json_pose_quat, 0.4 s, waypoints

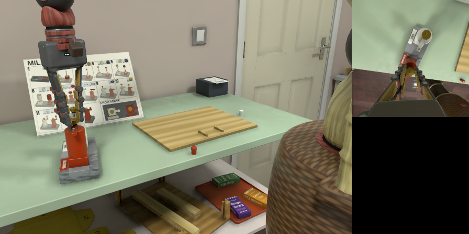R 532 417 1020, 0 -1 -100, 10 -99 1, 23. Camera -176 615 1253, 77 -55 -33, -59 -81 -2
{"arm": {"position": [0.532, 0.417, 1.020], "rotation": [0.004, 0.999, 0.050, 0.001], "gripper": 0.023}}

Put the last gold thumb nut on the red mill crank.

{"arm": {"position": [0.531, 0.418, 1.018], "rotation": [0.003, 0.914, -0.406, 0.000], "gripper": 0.020}}
